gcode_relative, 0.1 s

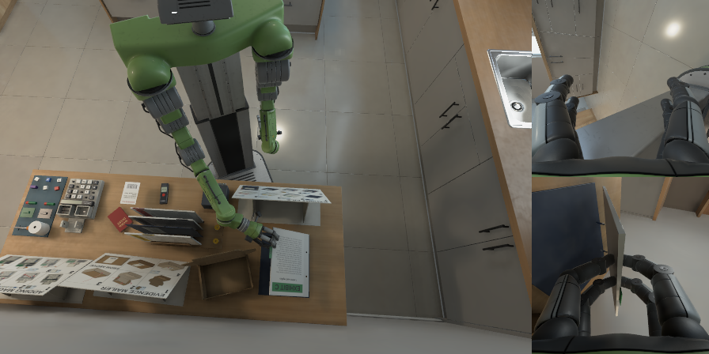R 598 32 935, 66 65 -38, 11 42 90, 0, tips 19 -13 144, 18 3 141, -18 3 141, -18 -13 143. L -103 225 698, -81 13 -57, 57 -2 -82, 126, tips 19 74 147, 18 -74 146, -18 -74 147, -18 74 147. Base. Camera 758 -71 2199, -34 12 -93, 34 94 0

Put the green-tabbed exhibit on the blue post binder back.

T1 G91 G1 X-0.7 Y-2.0 Z-6.1 A0.4 B0.2 C-0.2 S0.0
